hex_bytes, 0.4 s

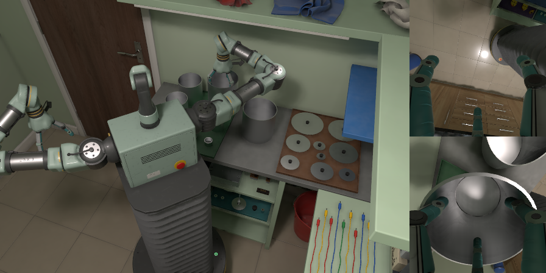R 57 1074 1345, 0 100 1, -43 1 -90, 110, tips 0 -66 147, 54 31 148, -54 30 148. L -667 1018 934, 0 100 0, 91 0 42, 142, tips 0 82 147, 71 -41 147, -71 -41 147. Base. Camera 1351, -2 74 68, 100 3 0

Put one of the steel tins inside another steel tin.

A28A256C88008008000008008008008008008007FC8067F47FE7FB801800800800000800800800800800800800800800800800800
